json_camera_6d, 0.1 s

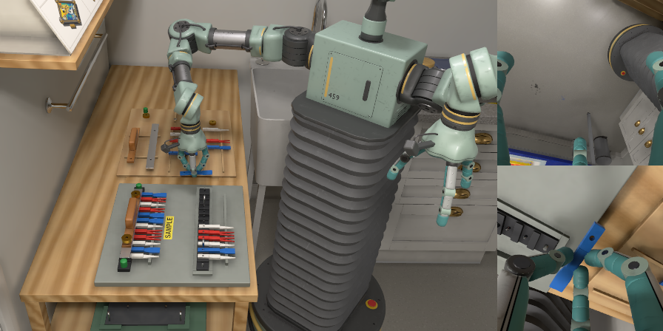R -172 14 1601, 1 82 58, -7 -58 81, 13, tips 0 -17 147, 11 8 146, -11 8 145. L 349 48 953, -7 82 57, -81 -38 45, 142, tips 0 82 147, 71 -41 147, -71 -41 147. Base. Camera 1818, 7 -82 -57
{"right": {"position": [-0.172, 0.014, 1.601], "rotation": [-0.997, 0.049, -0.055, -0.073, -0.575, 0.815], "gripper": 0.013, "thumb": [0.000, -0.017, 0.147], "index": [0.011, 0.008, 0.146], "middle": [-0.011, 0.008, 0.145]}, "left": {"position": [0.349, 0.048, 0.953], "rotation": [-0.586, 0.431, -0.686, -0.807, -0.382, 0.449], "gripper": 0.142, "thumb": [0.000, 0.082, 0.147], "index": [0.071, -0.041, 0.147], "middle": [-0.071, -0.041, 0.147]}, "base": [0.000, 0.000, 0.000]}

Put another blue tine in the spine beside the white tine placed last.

{"right": {"position": [-0.142, 0.048, 1.539], "rotation": [-0.996, 0.081, -0.022, -0.065, -0.575, 0.816], "gripper": 0.000, "thumb": [0.000, -0.012, 0.145], "index": [0.008, 0.005, 0.144], "middle": [-0.008, 0.005, 0.144]}, "left": {"position": [0.350, 0.048, 0.953], "rotation": [-0.585, 0.430, -0.687, -0.808, -0.383, 0.448], "gripper": 0.142, "thumb": [0.000, 0.082, 0.147], "index": [0.071, -0.041, 0.147], "middle": [-0.071, -0.041, 0.147]}, "base": [0.000, 0.000, 0.000]}
